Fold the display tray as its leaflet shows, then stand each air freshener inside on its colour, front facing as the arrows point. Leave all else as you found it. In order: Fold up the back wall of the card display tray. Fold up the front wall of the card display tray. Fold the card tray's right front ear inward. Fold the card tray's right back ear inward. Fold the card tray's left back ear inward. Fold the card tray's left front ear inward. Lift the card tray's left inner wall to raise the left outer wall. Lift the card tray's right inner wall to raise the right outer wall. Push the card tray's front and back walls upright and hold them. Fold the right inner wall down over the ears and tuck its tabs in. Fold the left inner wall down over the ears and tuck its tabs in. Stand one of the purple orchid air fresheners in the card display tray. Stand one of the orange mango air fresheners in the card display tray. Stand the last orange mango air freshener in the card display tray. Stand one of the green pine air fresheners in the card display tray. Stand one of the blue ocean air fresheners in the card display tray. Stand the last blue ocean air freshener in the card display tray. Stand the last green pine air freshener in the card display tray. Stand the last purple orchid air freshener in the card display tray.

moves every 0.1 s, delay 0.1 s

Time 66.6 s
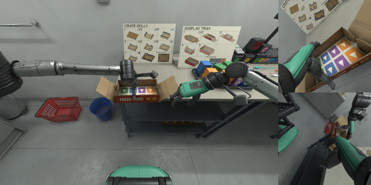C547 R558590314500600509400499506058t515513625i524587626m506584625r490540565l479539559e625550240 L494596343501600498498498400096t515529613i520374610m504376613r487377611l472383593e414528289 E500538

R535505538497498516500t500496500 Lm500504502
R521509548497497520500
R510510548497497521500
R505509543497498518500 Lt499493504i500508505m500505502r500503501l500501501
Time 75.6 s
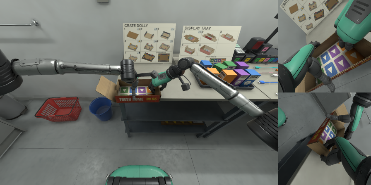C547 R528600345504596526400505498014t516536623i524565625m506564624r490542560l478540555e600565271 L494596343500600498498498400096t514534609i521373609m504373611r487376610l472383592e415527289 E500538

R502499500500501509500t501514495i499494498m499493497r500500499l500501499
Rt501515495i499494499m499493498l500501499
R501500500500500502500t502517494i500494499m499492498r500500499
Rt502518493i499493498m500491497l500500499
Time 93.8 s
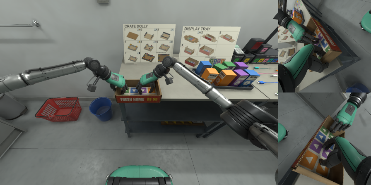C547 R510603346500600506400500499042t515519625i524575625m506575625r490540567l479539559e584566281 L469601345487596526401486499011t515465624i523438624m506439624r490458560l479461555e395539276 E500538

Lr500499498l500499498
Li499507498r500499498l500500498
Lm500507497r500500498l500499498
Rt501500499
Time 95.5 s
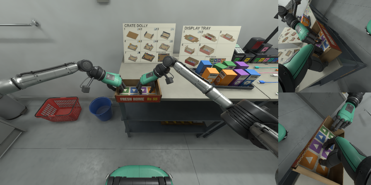C547 R510603346500600506400500499042t515519625i524576625m506575625r490540567l479539559e584566281 L467600345501597526400501500004t515461623i522441623m506442623r490457556l478458551e391541272 E500538

R500507500i500508501 Lm500509496
R500491500
R500472500e503486506 L500501501
R500455501i501500500
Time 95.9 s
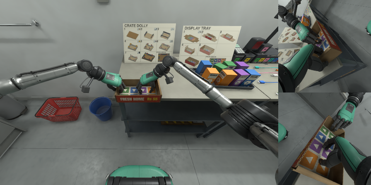C547 R510600345501600505400501499045t515519625i524582626m506575625r490540567l479539559e584564282 L468600344502597526400502500004t516460623i523441624m506441624r490457556l478458551e391540271 E500538

R501450499500501499500t500495500i500499499m500505500 L502501500
R507454499500504500500t500489500i500503499m500511500 L517501504
R514459501500509500500i500505499m500511500 L534501509
R527468502499518501500i500504500 L544501512
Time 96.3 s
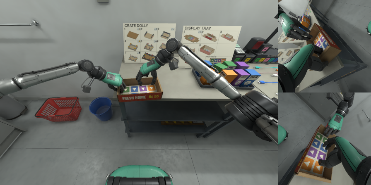C547 R513581346502600506400502503056t515512625i524584625m506582625r490540567l479539559e587557284 L472600346502597526400502499004t516460623i523440624m506442624r490457556l478458551e396541275 E500538

R536475502499525501500 L544501513e530500525
R541481501499529501500 L544501512t500476488i499510497e532499523
R542481501499530501500 L543500512e534500522
R543481502499530501500 L543500512e535501520
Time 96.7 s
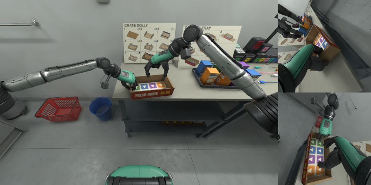C547 R527571346502600504408500538064t515508625i524586626m506587625r490540567l479539559e599554277 L490600351501597525400502499004t516459623i523440624m506442624r490457556l478458551e408541285 E500538

R543483501499530500500 L543500512e537502518
R543482502499530500500 L544500512e539502516
R543481502499530501500 L544500512501501500500e541502514
R542482501499530501500 L543500513e543502512
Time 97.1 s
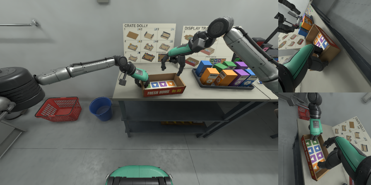C547 R545563347502600502432500574064t515508625i524586626m506587625r490540567l479539559e610550269 L508600356502597525400502499004t516460623i524440624m506442624r490457556l478458551e425542292 E500538

R542481501500530501500 L542500513e544502509
R543481502500529500500 L538500511e541502506
R543482502499529500500 L532500509e536502503
R542481501499530501500 L521500506e526501501
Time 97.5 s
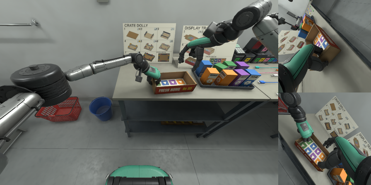C547 R563555347501600501469499595064t515508625i524586626m506587625r490540567l479539559e615545263 L524600361501597525400501500004t516460623i524440624m506441624r490457556l478458551e442542295 E500538

R540482501499528501500 L512500504
R525489501500518500500 L505500502
R509496500
R500500500 Lt499476488
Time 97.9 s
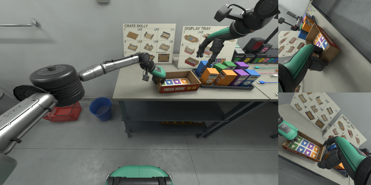C547 R576550348499600501501499600064t515508625i524586626m506587625r490540567l479539559e617542261 L529601363502597525400502500004t516460623i524440624m506441624r490457556l478458551e446543295 E500538

hold
hold
hold
R499500500 L499500499
R498500500
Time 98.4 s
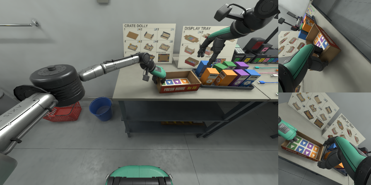C547 R576550348500600500500500600064t515508625i524586626m506587625r490540567l479539559e617542261 L529601363502597526400502500004t516460623i524440624m506441624r490457556l478458551e446543295 E500538

L500499499
hold
hold
L502500499500500502500
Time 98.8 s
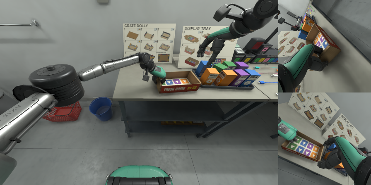C547 R575550348500600500500500600064t515508625i524586626m506587625r490540567l479539559e617542261 L529600363502597526400502500004t516460623i524440624m506441624r490457556l478458551e446543295 E500538

L503499500500500505500t498482492i498507497m500507497
L502498500500500505500t499494498i499503499m500503499
L500497500500500504500t500501500i500499500m500499500
L498497500500500503500t500501500i501499500
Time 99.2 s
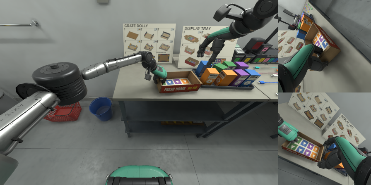C547 R575550348500600500500500600064t515508625i524586626m506587625r490540567l479539559e617542261 L530600363496597525400496500006t516461624i523439624m506441624r490457556l478458551e449541295 E500538

L498496500500500503500t500501499i501498500m500498500
L497495500499500503500t500501500i500498500m500497500
L497495500498500502500t500507500i500494500m500494500r500500502l500501501
L497497500497500501500t499510501i500493501m500494501r500503503l500502504
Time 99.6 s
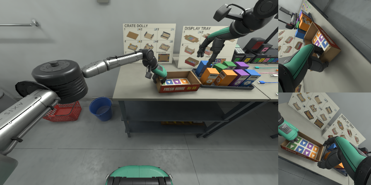C547 R575550348500600500500500600064t515508625i524586626m506587625r490540567l479539559e617542261 L528598363492597524400492500013t516464623i524436624m506437624r490457557l478459551e450539295 E500538

L498500500496500500500i500495501m500496501r500502506l500501503
L499505500i500499501m500499501r500501504l501501505
L500510500i500502500r500500503
L500512500t500501500r500500502l501501504
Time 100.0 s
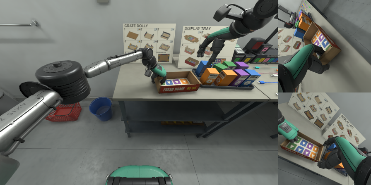C547 R575550348500600500500500600064t515508625i524586626m506587625r490540567l479539559e617542261 L528600363492598521400492500025t515472624i524432625m507433625r490459561l479461557e452541295 E500538

L500512499500500501500l500500502
L499515499r500500503l500500502
L499517499r499500504
L498516499r499500506
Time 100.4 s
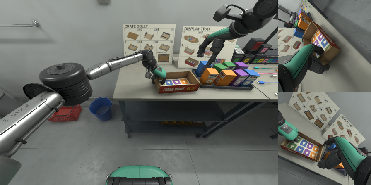C547 R575550348500600501500499600064t515508625i524586626m506587625r490540567l479539559e617543262 L529601364493597522400492500025t515473624i524433625m507433625r490459559l478461559e453542295 E500538

Lr500501508
Lr500500509
Lr500500510
L497513498498499501500t500504500i500497500m500496500r500500511
L498503497497495501500i500496500r500500512
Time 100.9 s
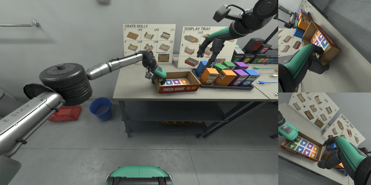C547 R575550348500600501500499600064t515508625i524586626m506587625r490540567l479539559e617543262 L529601364493597523400493499026t515474624i524432625m507433625r490460560l478461559e452542296 E500538

L499490497496492501500i500497500r500499512
L500474499493493499500t500506500i500494500m500494500r500498511e499484502
L501458501489496496500e507481500
L498450501487499493500r500501498e512482500
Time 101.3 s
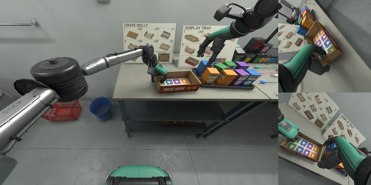C547 R575550348500600500500500600064t515508625i524586626m506587625r490540567l479539559e617542261 L528591362493599513401494491039t515480624i524426625m507426625r490459574l479461559e452536295 E500538

L493453499486499493500i500499500r500501493e508485499
L479465496491494495500
L465480491496490498500r500499497
L453487488499487500500r500500498
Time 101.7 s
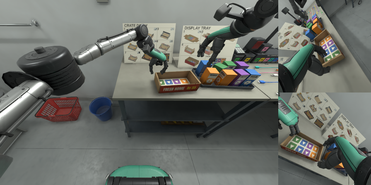C547 R575549348500600500500500600064t515508625i524586626m506587625r490540567l479539559e617542261 L521576360500600500401500484042t515481624i524425625m507425625r490460567l479461559e442531296 E500538

L445490484499486500500r500500499
L441491483499485500500e430490481
L439492482500484500500e435489476
L439492483500484500500e441489471
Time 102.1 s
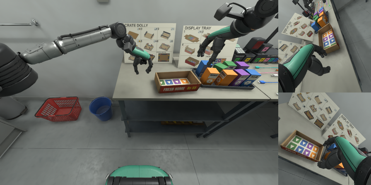C547 R575549348500600500500500600064t515508625i524586626m506587625r490540567l479539559e617542261 L498572354500600500407500463042t515481624i524425625m507425625r490460566l479461559e414527289 E500538

L438492483499484500500
L438492483499484500500
L438492483499484501500
L439492484499485501500
